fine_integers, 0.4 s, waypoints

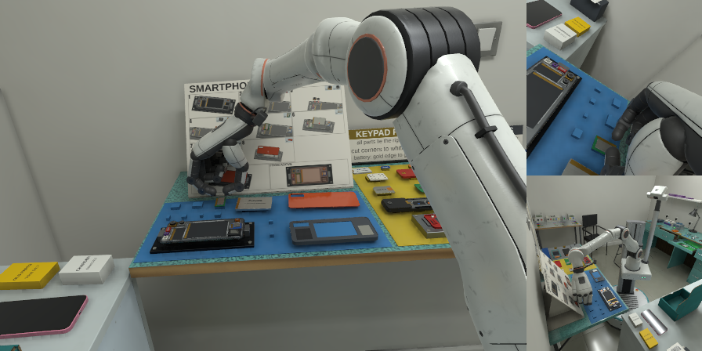R 662 -364 23, -1 0 -100, 91 42 -1, 2, tips 24 49 155, 25 84 157, 9 61 106, -14 57 93, -30 56 84. Camera 199 216 378, 47 -79 -39, -87 -48 -6
66197,-36439,2331,-16907,-26377,109,236,2441,4922,15451,2543,8432,15665,918,6145,10568,-1404,5723,9343,-3017,5554,8449

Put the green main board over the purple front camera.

66003,-36082,731,-16908,-26390,112,246,2440,4897,15459,2550,8392,15636,912,6141,10576,-1409,5730,9359,-2976,5589,8473
